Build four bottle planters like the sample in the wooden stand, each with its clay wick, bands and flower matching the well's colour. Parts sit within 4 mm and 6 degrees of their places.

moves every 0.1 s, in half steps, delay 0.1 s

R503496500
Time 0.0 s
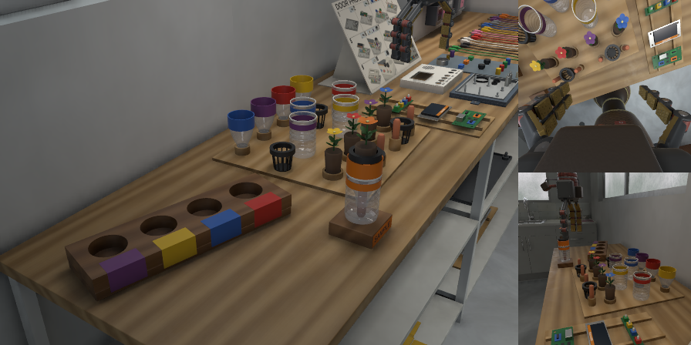C528 R590590556501600500581499559132e642448502

B501505500
B502516500
B504531500
B506544500
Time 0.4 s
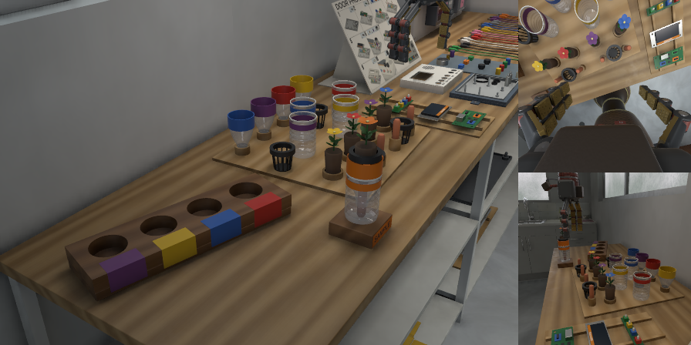C528 R587590554500600500581500559132e640448500

B507553499
B508556499
R504498499 B507553500
B506545500
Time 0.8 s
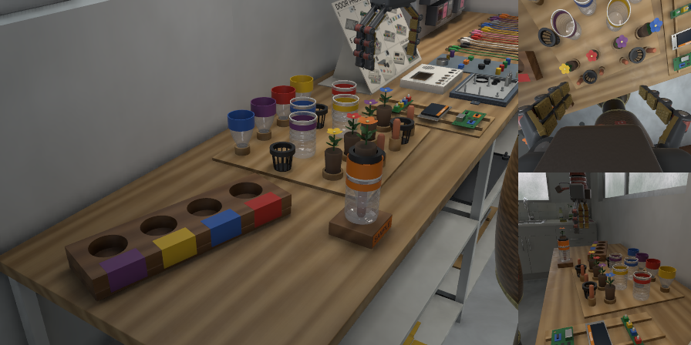C528 R563590542501600500581499558132e617448488

B504533500
B502517500
hold
hold
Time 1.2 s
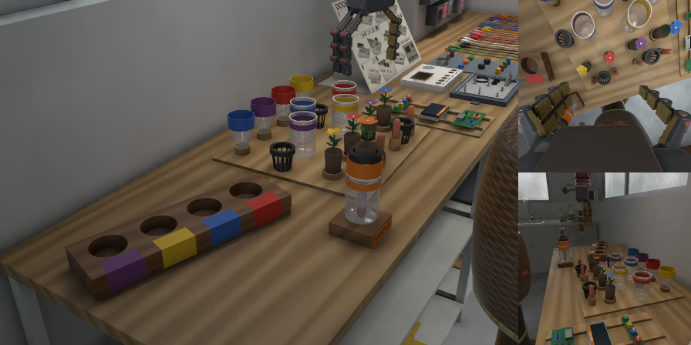C528 R556590537501600500581499558132e609448484

hold
hold
hold
hold
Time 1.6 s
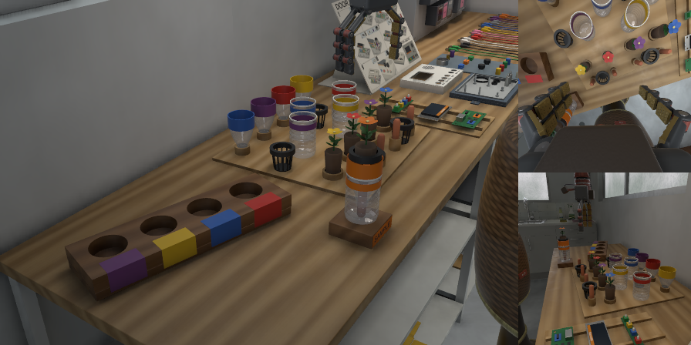C528 R557590538501600500581499558132e609448484

hold
hold
R493504507500496500460
R478514514500492500460
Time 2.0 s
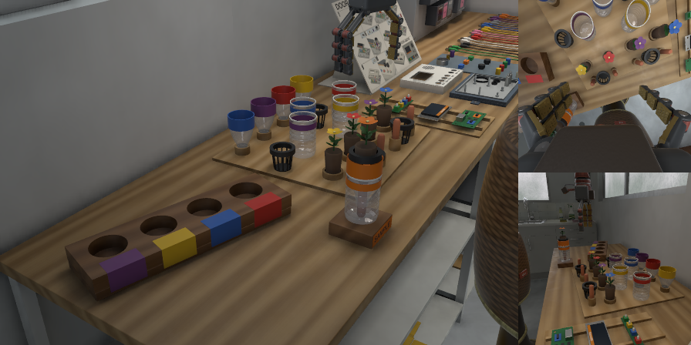C528 R557590538501600500581499559132e609448484

R459528526500486500460
R446538535500482500500
R437546540501478501500
R432548544501476504460
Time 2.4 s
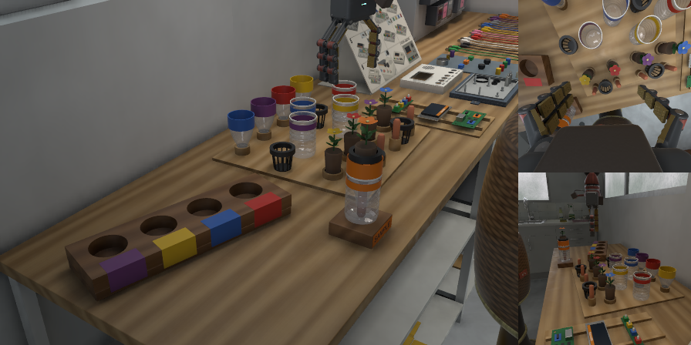C528 R547597544502600500574499567125e601453491

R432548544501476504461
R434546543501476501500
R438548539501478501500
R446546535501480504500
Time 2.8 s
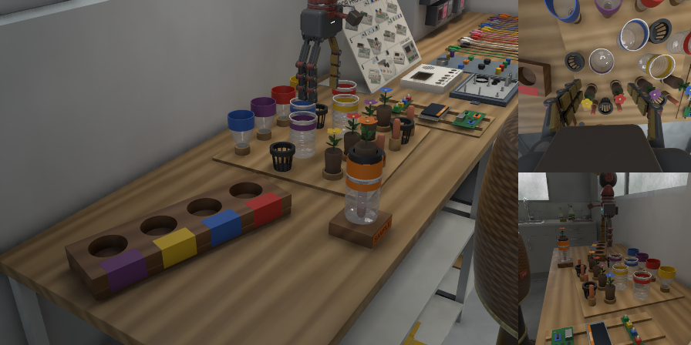C528 R530609554501600500560500580085e585467503

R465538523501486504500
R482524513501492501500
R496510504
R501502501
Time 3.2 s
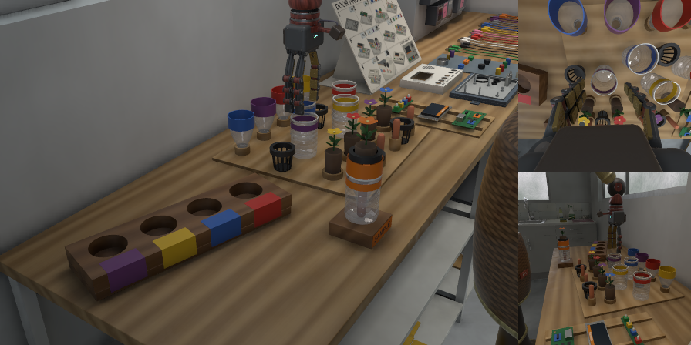C528 R525616558501600499554500584082e581473507

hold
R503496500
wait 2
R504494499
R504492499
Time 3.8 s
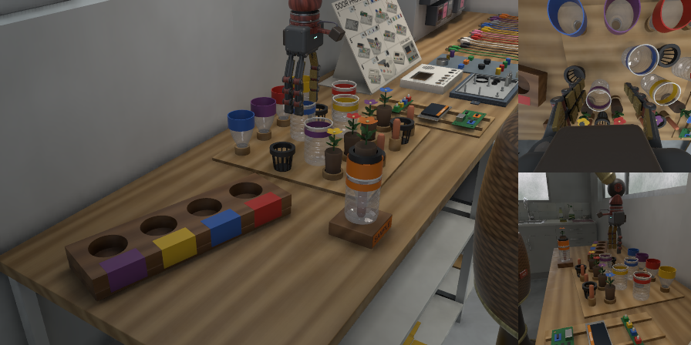C528 R525616558500600500554500584082e580473507

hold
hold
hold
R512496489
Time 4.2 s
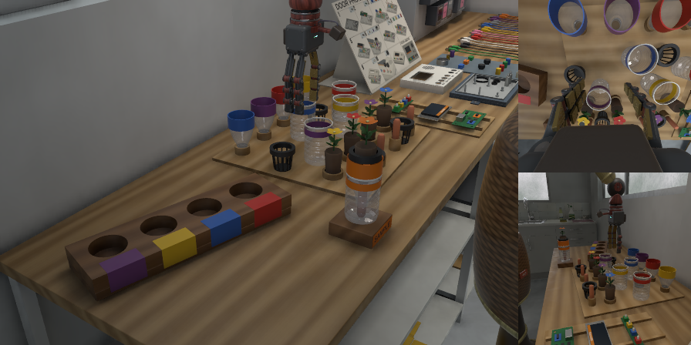C528 R525616558500600500554500584082e580473507

R521496476
R532496464
R535498458
R532496464
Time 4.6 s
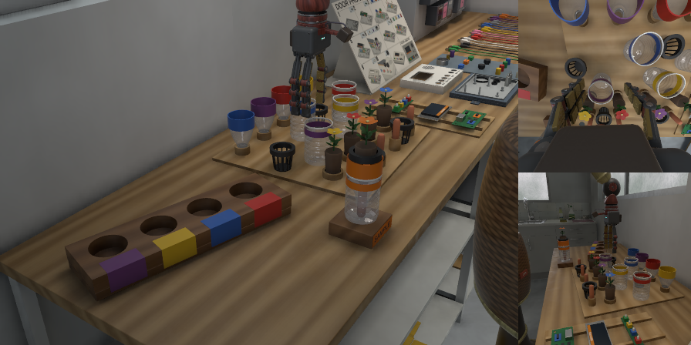C528 R529616553500600500554500584082e582470504

R524498473
R514498485
hold
hold
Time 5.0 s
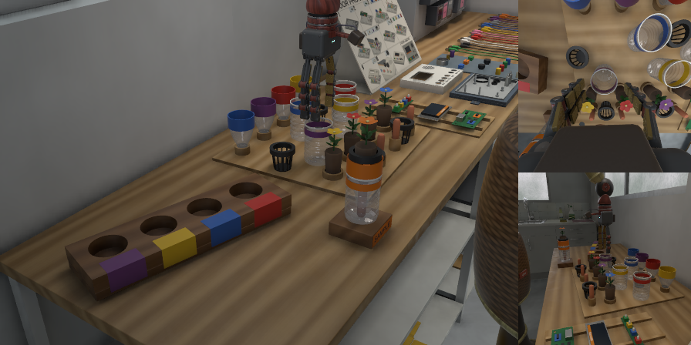C528 R533616548500600500554500584082e585467501

hold
R503508500
R503522500
R503536500
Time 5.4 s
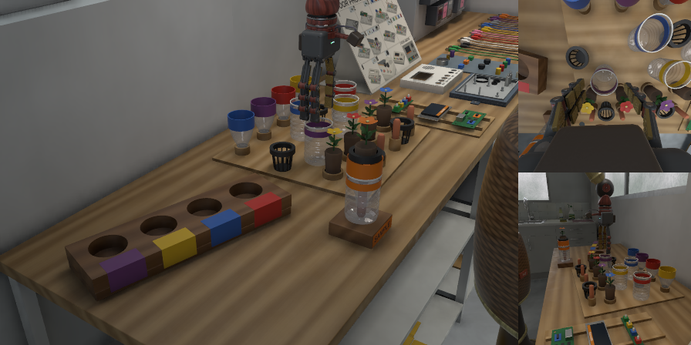C528 R533617548500600500554500584082e584468502

R501540501
R503538500
R503528497501500501500
R503512497
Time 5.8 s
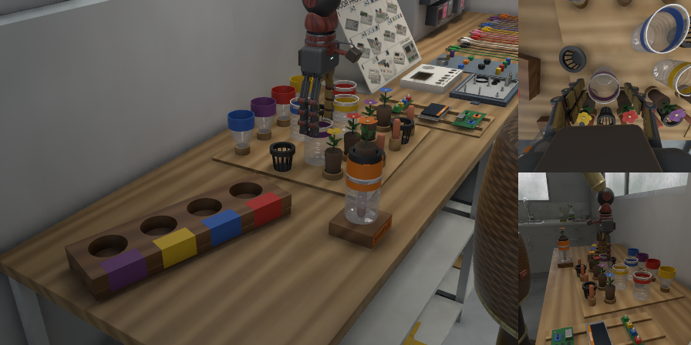C528 R532626548501600500554500584082e581473505

hold
hold
R503496500499500501472
hold
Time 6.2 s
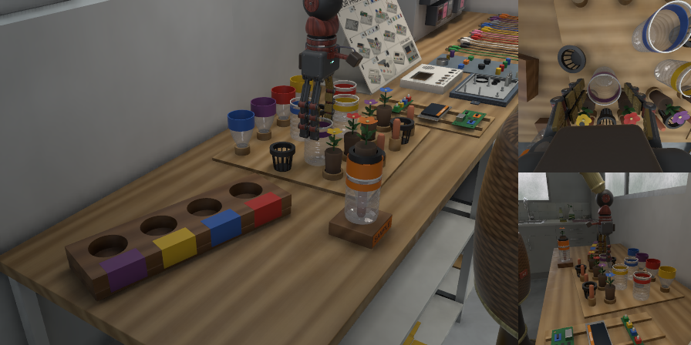C528 R533627548500600500554500584082e580474505

hold
hold
hold
hold
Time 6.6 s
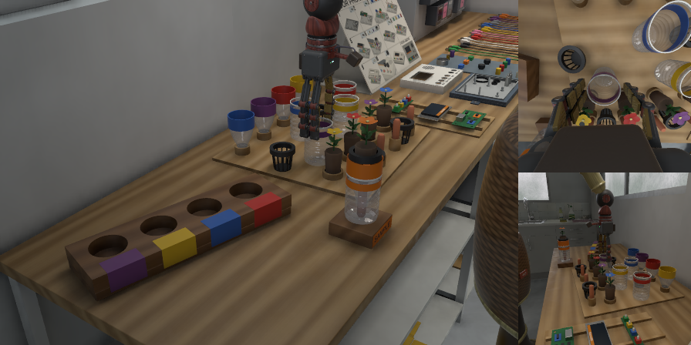C528 R533627548500600500554501584073e581474505

hold
hold
hold
hold
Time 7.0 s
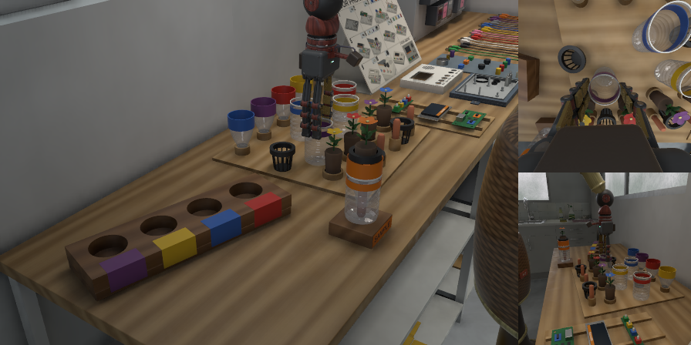C528 R533627548500600500554501584060e581474505

R503496500
R503480500
R501456499
R500424497
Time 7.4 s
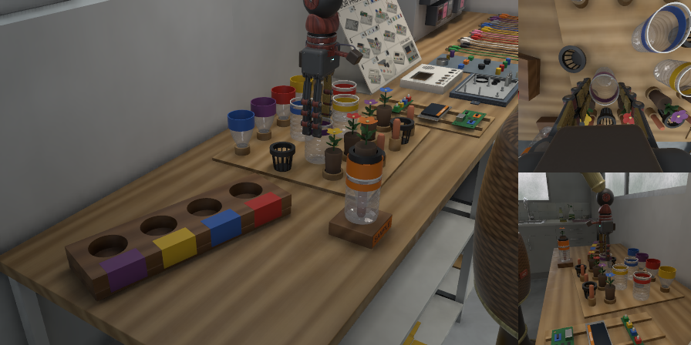C528 R532625548500600500554500584056e581473505

R498404491
R483406478500502500500
R463422461500504500500
R440454441499506499500
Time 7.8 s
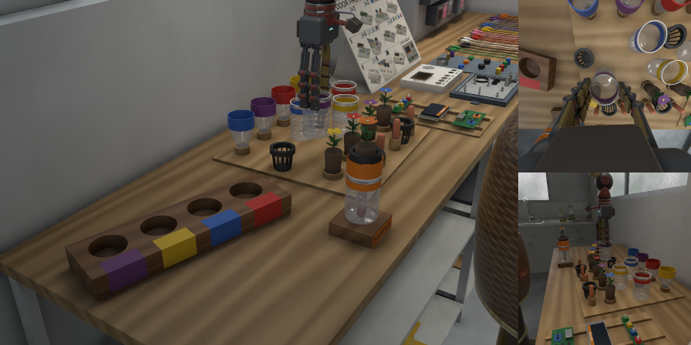C528 R529605544499600500555500583056e587462496

R423478429499508499500
R418498420499508499500
R420502419500508500500
R423504419499508501500
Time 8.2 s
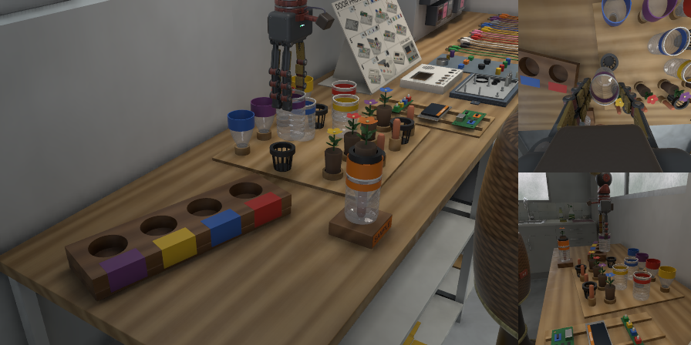C528 R511604528501600501560499580056e579464488

R421502420500508503500
R420502419500508503500
R420504419499508501500
R418504420497508503500
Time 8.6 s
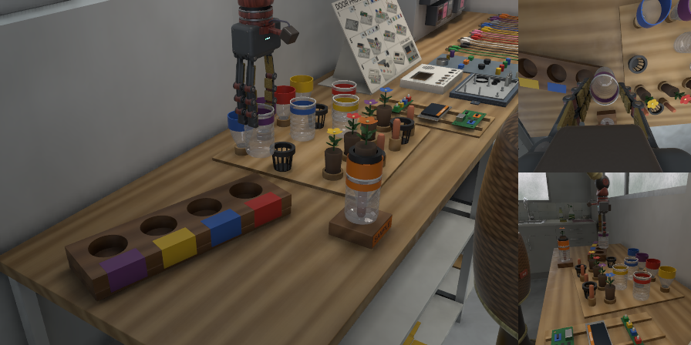C528 R494605511501600501565499576056e569468481

R418504420497508503500
R420502419499508501500
R420502419500508503500
R421504420500508503500
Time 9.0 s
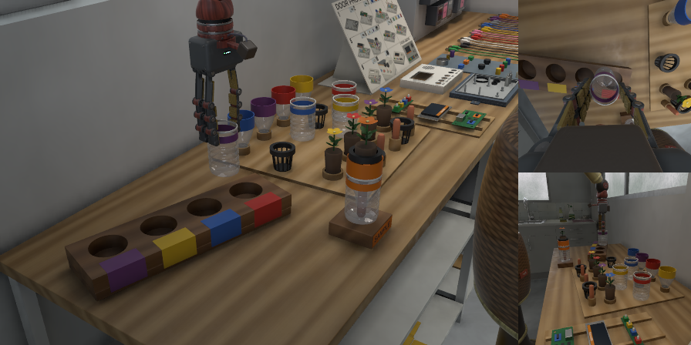C528 R476606495500600501569499572056e559475473

R421504420499508501500
R420502422499508501500
R421502420499508501500
R421502420500508503500
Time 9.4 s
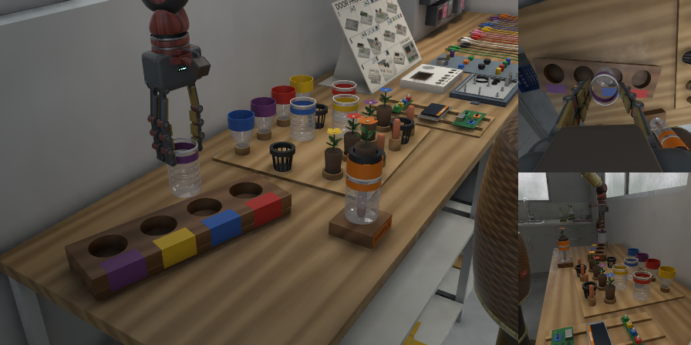C528 R458608478501600500573499568056e549485466

R420504419500508503500
R420504419499508501500
R422504422499508501500
R432508429500508503500
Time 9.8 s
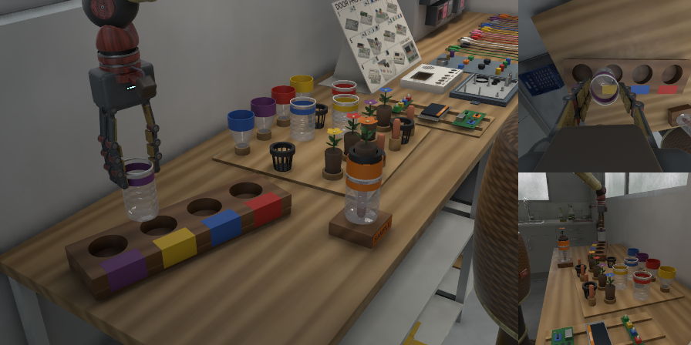C528 R443609463501600500577499564056e541495459

R444514440500506503500
R465518464
R485520484
R499510499
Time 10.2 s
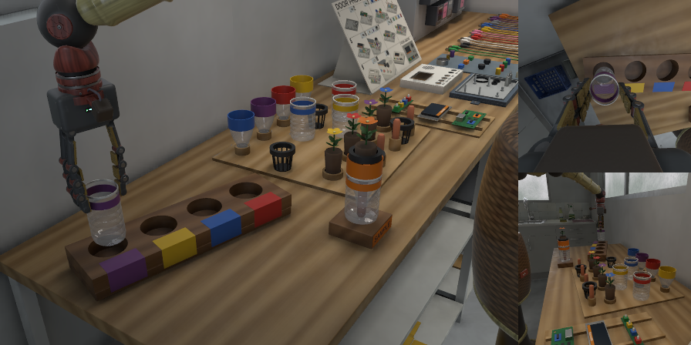C528 R432613453501600501579499561056e533510453

R506502500499502501500
hold
R504496499499500501500
hold
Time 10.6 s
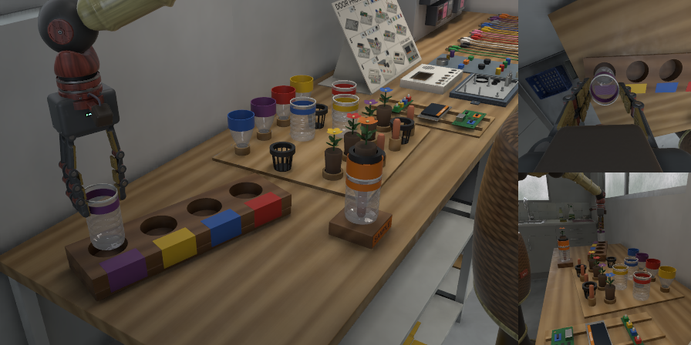C528 R432614453500600500579500561056e533511453

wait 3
R506496500
R507496502
hold
hold
